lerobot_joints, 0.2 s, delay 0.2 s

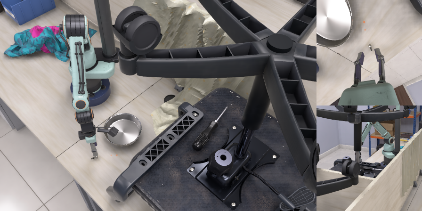R joints -20 37 -13 120 -8 24 93, 327 62 822, 0 0 -100, 98 18 0, 31. Camera 910 288 1828, -61 1 -79, 1 100 0
{"j1.pos": -19.9, "j2.pos": 36.6, "j3.pos": -12.7, "j4.pos": 119.5, "j5.pos": -8.5, "j6.pos": 24.5, "j7.pos": 92.9, "grip.pos": 33}

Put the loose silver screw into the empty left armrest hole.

{"j1.pos": -19.8, "j2.pos": 37.7, "j3.pos": -12.5, "j4.pos": 119.4, "j5.pos": -8.5, "j6.pos": 23.6, "j7.pos": 92.8, "grip.pos": 33}
